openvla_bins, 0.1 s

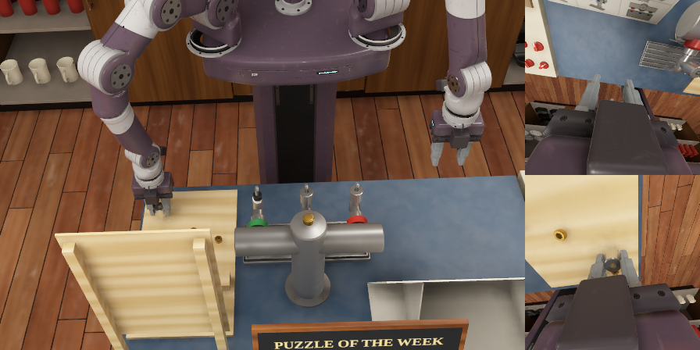R -268 88 1622, 6 64 77, -100 5 3, 29. L 396 -38 1325, 5 64 77, -100 3 5, 44. Base. Camera 1326, -5 -64 -76

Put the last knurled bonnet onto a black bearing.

135 121 114 127 116 115 0 128 128 128 128 128 128 119 128 128 128
